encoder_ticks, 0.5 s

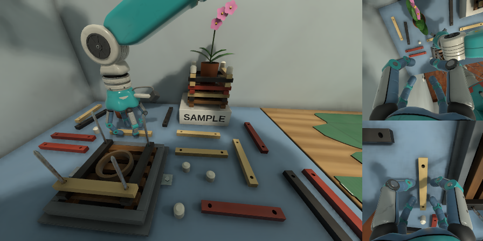R joints 95 17 -106 69 106 -60 -39, 493 -23 25, 1 0 -100, -25 97 0, 44, tips 0 -28 123, 29 0 123, 0 29 123, -29 0 123. L joints 111 28 -80 55 -70 98 -38, 537 62 327, 0 0 -100, 0 -100 0, 43, tips 0 28 123, 28 0 123, 0 -28 123, -28 0 123. Torso joints 432. Base. Head -25 33. Camera 158 -38 245, 76 -35 -54, -42 -91 0
3132,2245,841,2835,3259,1363,1600,44,0,-28,123,29,0,123,0,29,123,-29,0,123,3316,2361,1133,2672,1256,3168,1610,43,0,28,123,28,0,123,0,-28,123,-28,0,123,432,0,0,2048,1764,2423

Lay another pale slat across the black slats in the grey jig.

3121,2239,838,2827,3252,1369,1598,33,0,-21,123,21,0,123,0,22,123,-20,0,123,3316,2361,1133,2672,1256,3168,1610,44,0,29,123,29,0,123,0,-29,123,-29,0,123,432,0,0,2048,1765,2422
